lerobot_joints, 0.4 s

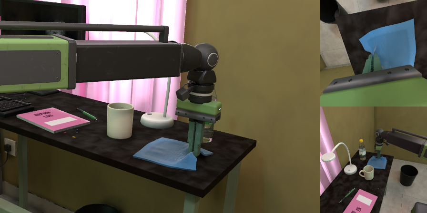R joints 25 242 0 -90 -29, 741 -325 27, 1 0 -100, -6 100 0, 4. Torso joints 483. Camera -153 -705 419, 84 47 -27, 50 -86 8
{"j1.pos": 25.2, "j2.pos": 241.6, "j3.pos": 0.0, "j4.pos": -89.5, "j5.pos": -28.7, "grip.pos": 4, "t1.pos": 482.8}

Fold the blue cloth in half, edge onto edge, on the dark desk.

{"j1.pos": 26.7, "j2.pos": 256.9, "j3.pos": -0.2, "j4.pos": -90.3, "j5.pos": -30.3, "grip.pos": 41, "t1.pos": 482.8}
